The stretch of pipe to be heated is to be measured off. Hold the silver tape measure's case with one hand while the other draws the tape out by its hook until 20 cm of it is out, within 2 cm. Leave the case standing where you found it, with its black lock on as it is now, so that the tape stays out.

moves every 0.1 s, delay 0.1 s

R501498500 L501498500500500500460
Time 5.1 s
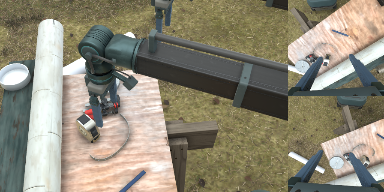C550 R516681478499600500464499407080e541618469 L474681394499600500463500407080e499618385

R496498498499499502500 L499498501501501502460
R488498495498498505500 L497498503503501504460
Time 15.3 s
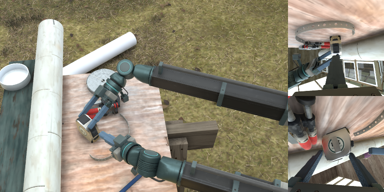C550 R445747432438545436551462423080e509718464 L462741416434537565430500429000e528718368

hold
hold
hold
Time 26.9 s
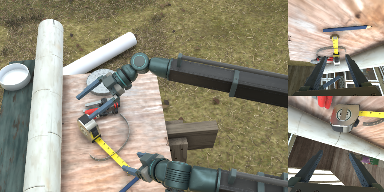C550 R448723430420542456553514417080e523696452 L490738388447567552430500429056e548696350

hold
hold
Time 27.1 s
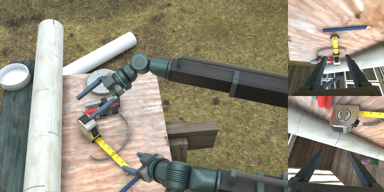C550 R448723430420541456553514417080e522697452 L489739388447567552430500429056e547697350

hold
hold
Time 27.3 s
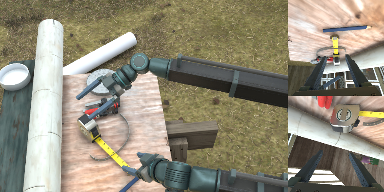C550 R448723430420541456553514417080e522697452 L489739388447566553430500429056e547697350

hold
hold
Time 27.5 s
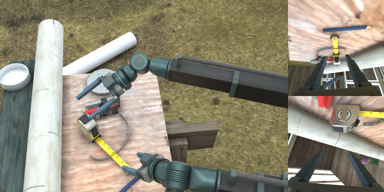C550 R448723430420541456553514417080e522697452 L489739388447566553430500429056e548697350

hold
hold
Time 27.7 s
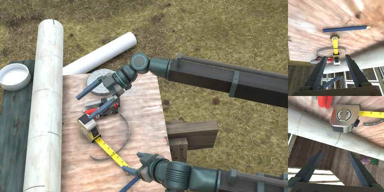C550 R448723430420541456553514417080e522697452 L489739388447566553430500429056e548697350

done
